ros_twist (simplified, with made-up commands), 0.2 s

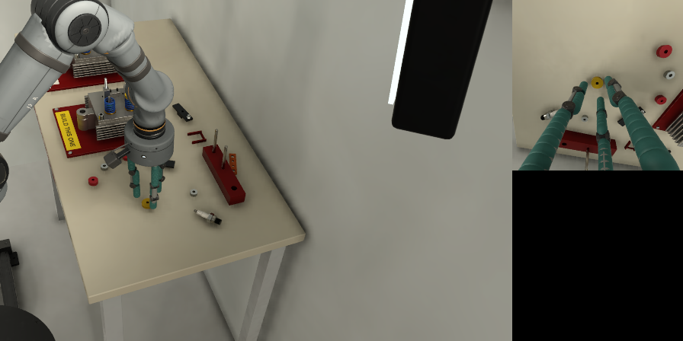R 479 -40 884, 1 1 -100, -86 50 0, 41. Base. Camera 224 -830 1808, 40 59 -70, 89 -42 15

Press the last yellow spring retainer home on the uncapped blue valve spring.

twist: {linear: {x: -0.005, y: -0.001, z: -0.013}, angular: {x: 0.00, y: 0.00, z: 0.00}}
gripper: {position: 0.042}
cmd_vel: {linear: {x: 0.000, y: 0.000}, angular: {z: 0.00}}
